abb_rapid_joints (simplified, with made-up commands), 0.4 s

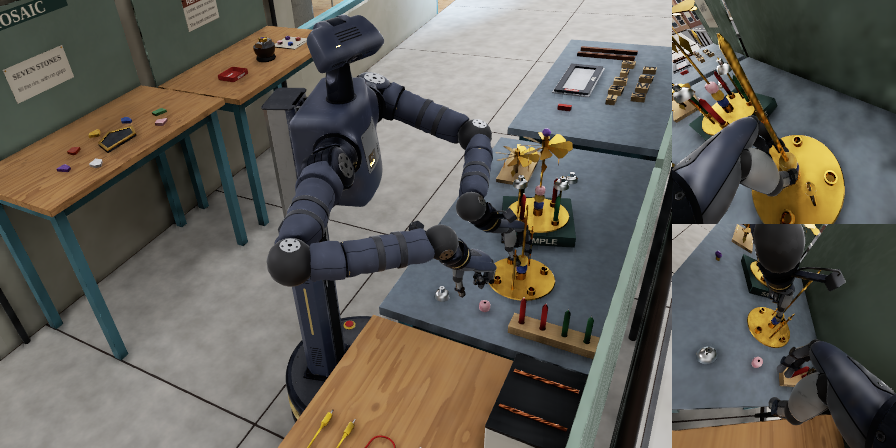R joints 25 89 -32 121 100 -49 -24, 420 -320 143, 1 0 -100, 64 77 0, 37, tips 15 21 124, 24 73 126, 7 73 125, -10 40 66, -22 39 60. L joints 73 -7 -94 82 35 -104 148, 533 -108 72, 31 -22 -93, -58 -81 0, 12, tips 16 -28 125, 16 -64 126, 7 -45 63, -10 -42 56, -22 -42 51. Torso joints 725. Base. Camera 503 -1385 1103, -28 76 -58, 96 27 -11
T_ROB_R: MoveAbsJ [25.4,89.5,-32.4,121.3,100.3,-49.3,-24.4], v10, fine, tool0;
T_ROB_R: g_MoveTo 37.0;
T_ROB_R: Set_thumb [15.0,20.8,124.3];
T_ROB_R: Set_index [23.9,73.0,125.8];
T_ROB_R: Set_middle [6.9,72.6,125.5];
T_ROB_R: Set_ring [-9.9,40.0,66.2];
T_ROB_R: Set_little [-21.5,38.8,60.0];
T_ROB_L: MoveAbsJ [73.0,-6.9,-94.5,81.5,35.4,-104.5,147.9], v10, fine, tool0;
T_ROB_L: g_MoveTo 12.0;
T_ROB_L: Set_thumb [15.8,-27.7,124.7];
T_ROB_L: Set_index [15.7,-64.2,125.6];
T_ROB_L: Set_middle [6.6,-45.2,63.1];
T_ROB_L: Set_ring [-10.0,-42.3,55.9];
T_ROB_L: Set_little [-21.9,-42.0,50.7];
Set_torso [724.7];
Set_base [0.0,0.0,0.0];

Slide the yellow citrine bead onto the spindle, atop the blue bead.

T_ROB_R: MoveAbsJ [26.0,85.1,-32.2,119.5,98.5,-52.5,-21.2], v50, fine, tool0;
T_ROB_R: g_MoveTo 37.1;
T_ROB_R: Set_thumb [15.2,20.6,124.3];
T_ROB_R: Set_index [23.8,73.4,125.9];
T_ROB_R: Set_middle [6.8,73.0,125.4];
T_ROB_R: Set_ring [-10.0,40.1,66.0];
T_ROB_R: Set_little [-21.3,38.7,60.0];
T_ROB_L: MoveAbsJ [73.1,-6.9,-94.5,81.4,35.5,-104.4,147.9], v10, fine, tool0;
T_ROB_L: g_MoveTo 0.0;
T_ROB_L: Set_thumb [16.3,-34.2,123.2];
T_ROB_L: Set_index [16.2,-58.2,124.1];
T_ROB_L: Set_ring [-10.0,-42.9,55.9];
T_ROB_L: Set_little [-21.5,-42.0,50.6];
Set_base [-0.1,0.0,0.0];
